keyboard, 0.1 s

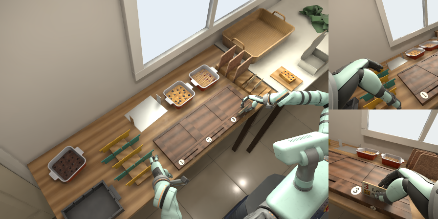R 431 1154 737, -48 83 -27, -56 -6 83, 14, tips 13 26 105, 18 53 106, 3 53 105. L -8 984 351, 25 88 41, 63 17 -75, 81, tips 13 10 103, 18 -89 104, 3 -89 105. Base. Camera 1217, 0 85 53, 100 0 0

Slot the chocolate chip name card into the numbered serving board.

R> r1 middle 0 1 0
